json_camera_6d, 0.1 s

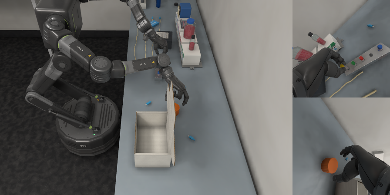R 152 16 1284, -13 92 37, 95 23 -22, 77, tips 15 1 124, 24 93 126, 6 92 126, -10 40 66, -22 39 59. L 89 -275 1571, 0 69 72, -100 -7 6, 5, tips 15 -37 124, 24 -55 125, 6 -58 125, -9 -40 59, -21 -40 54. Base. Camera 1018, 0 -69 -72
{"right": {"position": [0.152, 0.016, 1.284], "rotation": [0.282, -0.326, 0.902, 0.950, 0.226, -0.215], "gripper": 0.077, "thumb": [0.015, 0.001, 0.124], "index": [0.024, 0.093, 0.126], "middle": [0.006, 0.092, 0.126], "ring": [-0.010, 0.040, 0.066], "little": [-0.022, 0.039, 0.059]}, "left": {"position": [0.089, -0.275, 1.571], "rotation": [-0.094, 0.719, -0.689, -0.996, -0.070, 0.063], "gripper": 0.005, "thumb": [0.015, -0.037, 0.124], "index": [0.024, -0.055, 0.125], "middle": [0.006, -0.058, 0.125], "ring": [-0.009, -0.040, 0.059], "little": [-0.021, -0.040, 0.054]}, "base": [0.000, 0.000, 0.000]}

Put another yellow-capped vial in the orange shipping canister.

{"right": {"position": [0.152, 0.016, 1.284], "rotation": [0.282, -0.326, 0.902, 0.950, 0.226, -0.215], "gripper": 0.077, "thumb": [0.015, 0.001, 0.124], "index": [0.024, 0.093, 0.126], "middle": [0.006, 0.093, 0.126], "ring": [-0.010, 0.040, 0.066], "little": [-0.021, 0.039, 0.059]}, "left": {"position": [0.072, -0.291, 1.553], "rotation": [-0.095, 0.718, -0.689, -0.995, -0.071, 0.063], "gripper": 0.000, "thumb": [0.016, -0.044, 0.122], "index": [0.023, -0.051, 0.124], "middle": [0.006, -0.054, 0.123], "ring": [-0.010, -0.041, 0.057], "little": [-0.021, -0.041, 0.052]}, "base": [0.000, 0.000, 0.000]}
